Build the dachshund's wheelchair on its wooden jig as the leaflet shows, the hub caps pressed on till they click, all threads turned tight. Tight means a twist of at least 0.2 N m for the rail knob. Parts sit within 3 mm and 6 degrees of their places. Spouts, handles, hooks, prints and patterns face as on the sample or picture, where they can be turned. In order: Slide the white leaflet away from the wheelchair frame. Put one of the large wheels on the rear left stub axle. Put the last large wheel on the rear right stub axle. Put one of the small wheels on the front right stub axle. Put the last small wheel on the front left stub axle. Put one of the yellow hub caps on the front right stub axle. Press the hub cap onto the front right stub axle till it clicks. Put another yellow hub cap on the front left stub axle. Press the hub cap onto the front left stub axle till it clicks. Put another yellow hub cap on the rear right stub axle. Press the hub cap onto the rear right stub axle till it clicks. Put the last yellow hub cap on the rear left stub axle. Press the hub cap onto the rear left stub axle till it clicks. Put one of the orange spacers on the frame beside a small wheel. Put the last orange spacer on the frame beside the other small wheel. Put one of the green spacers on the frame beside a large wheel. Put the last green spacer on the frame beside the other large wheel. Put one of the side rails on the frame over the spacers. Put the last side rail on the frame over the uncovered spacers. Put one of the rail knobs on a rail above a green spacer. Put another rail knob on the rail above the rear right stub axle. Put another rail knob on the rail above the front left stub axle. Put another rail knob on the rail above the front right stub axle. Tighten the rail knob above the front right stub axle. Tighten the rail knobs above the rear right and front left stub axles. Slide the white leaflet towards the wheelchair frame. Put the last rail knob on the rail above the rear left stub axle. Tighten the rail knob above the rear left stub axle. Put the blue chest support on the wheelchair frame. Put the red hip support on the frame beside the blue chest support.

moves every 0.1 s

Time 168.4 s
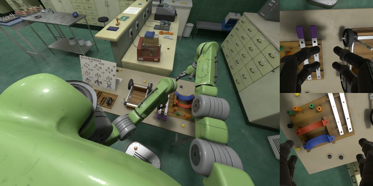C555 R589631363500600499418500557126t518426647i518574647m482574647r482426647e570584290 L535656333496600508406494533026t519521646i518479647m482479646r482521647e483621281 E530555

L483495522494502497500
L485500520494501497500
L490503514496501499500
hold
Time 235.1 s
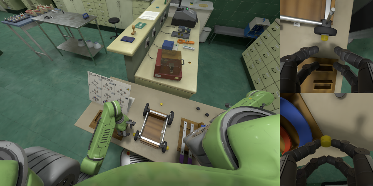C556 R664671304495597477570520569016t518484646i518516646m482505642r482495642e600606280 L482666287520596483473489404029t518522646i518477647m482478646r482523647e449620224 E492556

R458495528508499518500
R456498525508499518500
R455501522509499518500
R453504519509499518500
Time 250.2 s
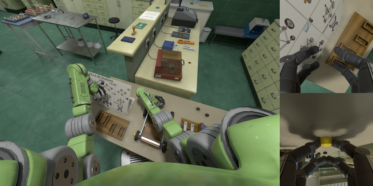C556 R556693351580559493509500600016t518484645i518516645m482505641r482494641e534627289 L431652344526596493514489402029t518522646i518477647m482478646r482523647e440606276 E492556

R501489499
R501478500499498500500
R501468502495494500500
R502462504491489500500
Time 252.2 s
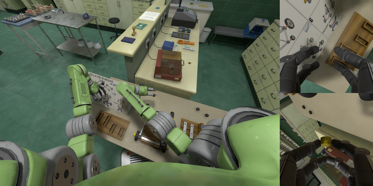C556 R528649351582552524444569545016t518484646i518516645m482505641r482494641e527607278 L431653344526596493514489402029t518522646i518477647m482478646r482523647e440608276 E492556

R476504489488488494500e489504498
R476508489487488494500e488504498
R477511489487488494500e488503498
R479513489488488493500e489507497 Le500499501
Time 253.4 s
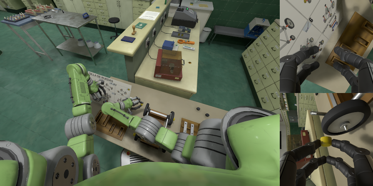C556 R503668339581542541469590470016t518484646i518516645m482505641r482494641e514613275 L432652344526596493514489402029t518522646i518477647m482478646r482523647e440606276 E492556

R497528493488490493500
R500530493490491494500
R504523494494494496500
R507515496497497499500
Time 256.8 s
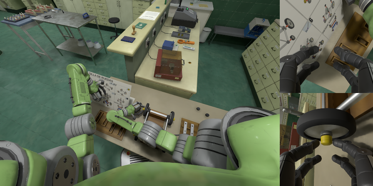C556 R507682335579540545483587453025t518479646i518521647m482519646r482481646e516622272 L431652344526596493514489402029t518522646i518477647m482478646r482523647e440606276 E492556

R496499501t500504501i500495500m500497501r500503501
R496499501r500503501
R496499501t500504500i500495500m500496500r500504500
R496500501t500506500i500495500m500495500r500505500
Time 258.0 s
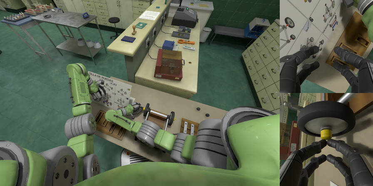C556 R505682336579541546482587453000t518495647i518509648m482506647r482493647e516622272 L432652344526596493514489402029t518522646i518477647m482478646r482523647e441606276 E492556

R511500495t500530480i500456467m500460469r500540469
R513500494t501531477i500452461m500457464r500543464
R515500493t501528479m500458465
R517500492r500542465
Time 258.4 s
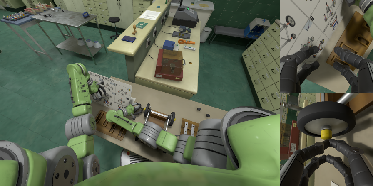C556 R507682335578541546482587454000t518501644i518510647m482504645r482495645e519622270 L433652343526596493514489402029t518522646i518477647m482478646r482523647e442606274 E492556

R504498497500500500500 B500500500
R503500497499501499500
R504499498
R505501498499500498500
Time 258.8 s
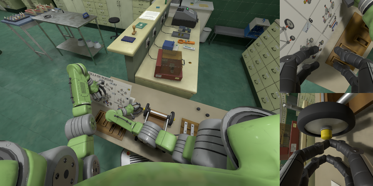C556 R505682336578542546481587454000t518502643i518510647m482504645r482495645e516622272 L432651343526596493514489402029t518522646i518477647m482478646r482523647e441606276 E492556

hold
hold
R499501500499501498500
R494501502t500523482i500455465m500461469r500539469
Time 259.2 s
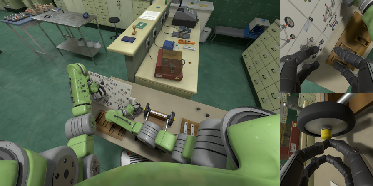C556 R505682336579541545482587453000t518501644i518509647m482504645r482495645e515622273 L432652344526596493514489402029t518522646i518477647m482478646r482523647e441606276 E492556

R494499503t500518487i500462474m500468477r500532477
R497499501t500511492i500470482m500477485r500524485
Rt501505495i500480489m500486491r500514491
Rt501499499i500491496m500496497r500504497
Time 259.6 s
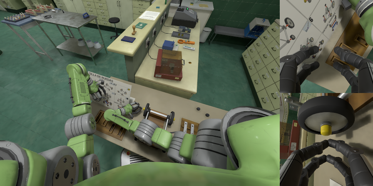C556 R503682337580540545483587453000t518498644i518508647m482505645r482495645e512621274 L431652344526596493514489402029t518522646i518477647m482478646r482523647e440606276 E492556

Rt500497500i500496498m500500499r500500499
Ri500497499r500500499
Rt500499500
Rt500493501i500502501m500505501r500495501
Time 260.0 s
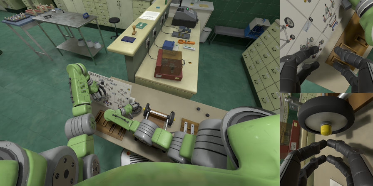C556 R503682337580540545483587453000t518495644i518508647m482507645r482493645e512621274 L432652344526596493514489402029t518522646i518477647m482478646r482523647e440606276 E492556

R499495501t500486502i500512501m500513502r500487502
R498488504500500501500t500482502i500517501m500517502r500483502
R501476507499501504500i500515500m500514501r500486501
R508462510496503508500i500508500m500508500r500493500
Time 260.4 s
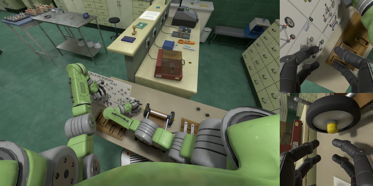C556 R502677339579543545480586452029t518477646i518522648m482522647r482478647e514619274 L432652344526596493514489402029t518522646i518477647m482478646r482523647e440606276 E492556

R516455512495504511500t500499500m500503500
R522455513494505513500m500500499
R526457514494506515500i500499500m500499500
R530458516494507515500t500501500i500499499r500501500
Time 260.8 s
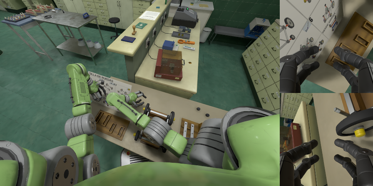C556 R510658345571562535460575447032t518476646i518524647m482524646r482476647e525612274 L431652344526596493514489402029t518522646i518477647m482478646r482523647e440606276 E492556

R535462516494507515500
R540467516495508515500m500499500e520491506
R545474516496508514500t500501500i500499500r500501500
R548480515497508513500m500499500
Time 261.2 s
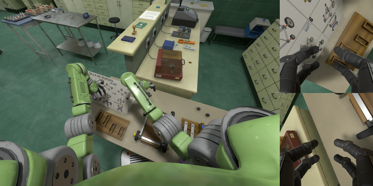C556 R526643352557579522439559447030t518477646i518523647m482523647r482477647e534606276 L431651344526596493514489402029t518522646i518477647m482478646r482523647e440605276 E492556

R551486513497508513500
R552492511498508513500
R553498510499508512500
R553503508500507512500
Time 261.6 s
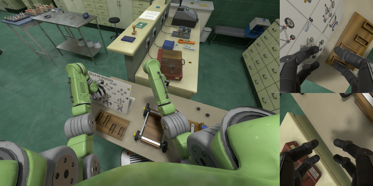C556 R548640358542590512422542454029t518477646i518522647m482523647r482477647e543606279 L431651344526596493514489402029t518522646i518477647m482478646r482523647e440605276 E492556

R553506506501507512500
R553510503501508511500
R552512502502508511500
R551515501503508511500
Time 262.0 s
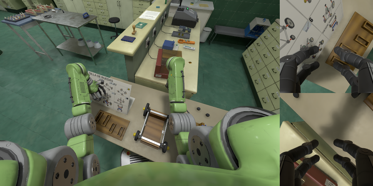C556 R571645360525596510411527464029t518477646i518522647m482523647r482477646e552609281 L431651344526596493514489402029t518522646i518477647m482478646r482523647e440605276 E492556

R551516499504507510500
R551517497505507510500
R550519495506507510500
R549520494507507510500
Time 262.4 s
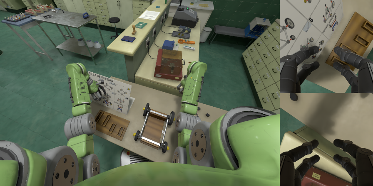C556 R593653360510598514404513475029t518477646i518522647m482523647r482477647e562615281 L431651344526596493514489402029t518522646i518477647m482478646r482523647e440605276 E492556

R546520492507506509500
R543519491507505509500
R535515492506504507500
R524510494505503504500
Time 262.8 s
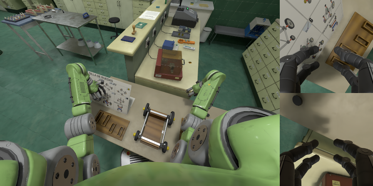C556 R611661357498597523401502484029t518477646i518522647m482523647r482477647e570619281 L431651344526596493514489402029t518522646i518477647m482478646r482523647e439605276 E492556

R513506496503502502500
R505502497
hold
hold
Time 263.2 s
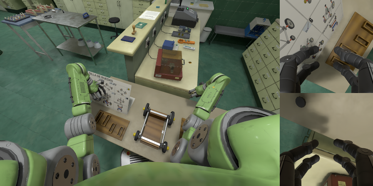C556 R615663356496597525401500486029t518477646i518522647m482523647r482477647e572619280 L431651344526596493514489402029t518522646i518477647m482478646r482523647e439605276 E492556

hold
R499499499
hold
R498499499
hold
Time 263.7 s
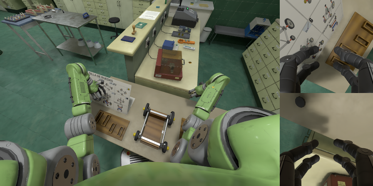C556 R614663356496597525401500486029t518477646i518522647m482523647r482477647e572620280 L431651344526596493514489402029t518522646i518477647m482478646r482523647e439605276 E492556

hold
hold
B498501497
B491505486
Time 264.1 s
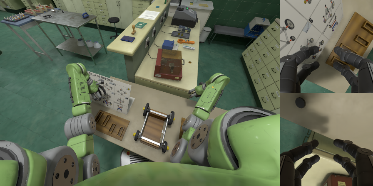C556 R614663356496597525401500486029t518477646i518522647m482523647r482477647e572620280 L431651343526596493514489402029t518522646i518477647m482478646r482523647e439605276 E492556

B481511472
B472517458
R498495493 B465521446
B459525437
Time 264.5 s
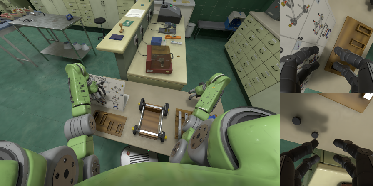C556 R614663355496597525401500486029t518477646i518522647m482523647r482477646e570620282 L431651343526596493515489402029t518522646i518477647m482478646r482523647e439605275 E492556

B456528432
B455529429
B456528430
B458527434
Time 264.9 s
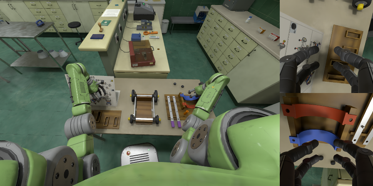C556 R614663357496597526401500486029t518477646i518522647m482523647r482477647e571620285 L431651344526596493514489402029t518522646i518477647m482478646r482523647e439605278 E492556

B463524441
B470519451
B478513464
B486508479
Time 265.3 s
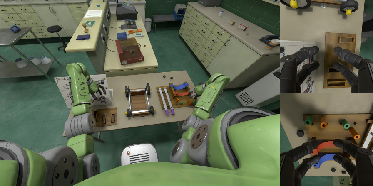C556 R614662357496596526401500486029t518477646i518522647m482523647r482477647e572620283 L431651345526596494514490402029t518522646i518477647m482478646r482523647e440606279 E492556

hold
hold
hold
hold
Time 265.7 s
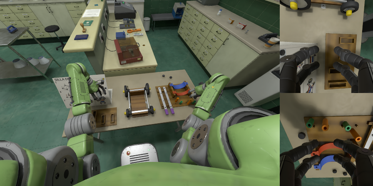C556 R614663356496597525401500486029t518477646i518522647m482523647r482477646e572620279 L431651344526596493514489402029t518522646i518477647m482478646r482523647e439605276 E492556

hold
hold
hold
hold
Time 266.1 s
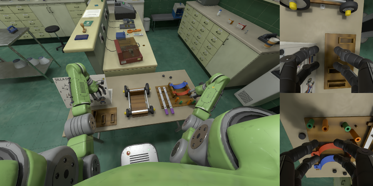C556 R614663356496597526401500486029t518477646i518522647m482523647r482477647e572620280 L431651344526596493515489402029t518522646i518477647m482478646r482523647e440605277 E492556

hold
R501512500
R502523499
R501523499
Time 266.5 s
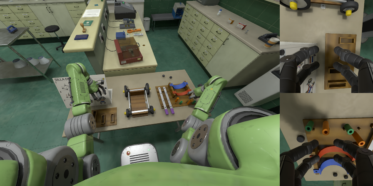C556 R615669356496597525401500485029t518477646i518522647m482523647r482477646e572621279 L431651344526596493514489402029t518522646i518477647m482478646r482523647e439605276 E492556

R501517499
R500509498
hold
R499500499
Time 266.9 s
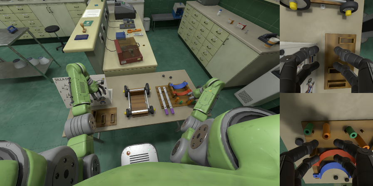C556 R615673356496597525401500486029t518477646i518522647m482523647r482477647e571623279 L431651344526596493514489402029t518522646i518477647m482478646r482523647e439605276 E492556

hold
R499501499
R499509498
R499517497
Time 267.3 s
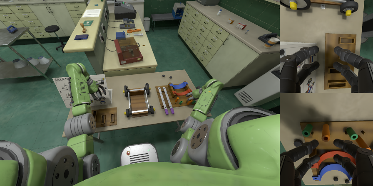C556 R615676356496597525401500486029t518477646i518522647m482523647r482477647e571624279 L431651344526596493514489402029t518522646i518477647m482478646r482523647e440605276 E492556

R500517498
R500512498
R499506499
R499501499
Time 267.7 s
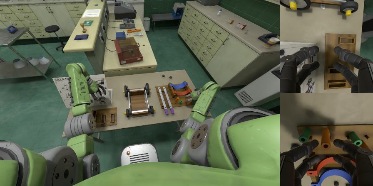C556 R615681356496597525401500486029t518477646i518522647m482523647r482477646e571626278 L431651344526596493514489402029t518522646i518477647m482478646r482523647e439605276 E492556

hold
Rt500502500i500497500m500497500r500503500
Rt500508500i500491500m500491500r500508500
Rt500504500i500498500m500497500r500503500
Rt500506498i500491497m500491497r500509497
